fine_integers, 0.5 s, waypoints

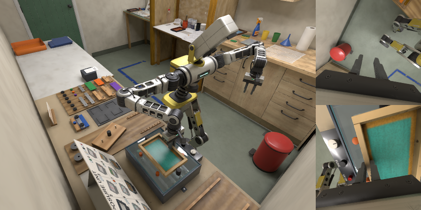R 291 -417 110, 0 -3 -100, 0 -100 3, 13. L 323 232 202, 0 0 -100, -93 -37 0, 32. Base. Camera 709 -857 888, -60 49 -64, 62 78 1
29098,-41738,11007,31095,-9,25,1262,32310,23198,20209,25953,-17641,59,3250,0,0,0

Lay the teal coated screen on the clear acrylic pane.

29070,-41920,9669,31314,-62,64,685,32304,23200,20210,25950,-17640,66,3250,26,0,0
